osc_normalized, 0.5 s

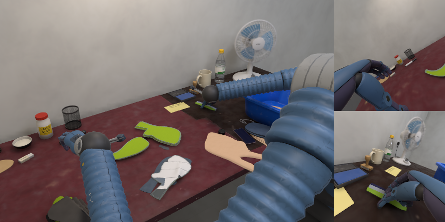R 894 -204 760, 53 -3 -85, 26 -95 19, 11, tips 16 22 145, 15 60 142, 6 37 77, -9 31 70. L 618 572 928, 44 -9 -89, -88 -23 -41, 92, tips 15 12 141, 23 -95 143, 6 -95 142, -10 -96 137. Camera -229 779 1550, 73 -48 -49, -56 -83 -2

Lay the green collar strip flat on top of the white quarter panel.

[0.002, -0.007, 0.002, 0.003, -0.001, -0.021, 0.86, -0.001, 0.008, -0.003, 0.001, -0.009, 0.003, -0.001, -0.001, 0.012, 0.000, 0.000, 0.000, 0.001, -0.007, -0.001, 0.000, 0.000, 0.000, -0.58, 0.000, 0.000, 0.000, 0.000, 0.000, 0.000, 0.000, 0.000, 0.000, 0.000, 0.000, 0.000]
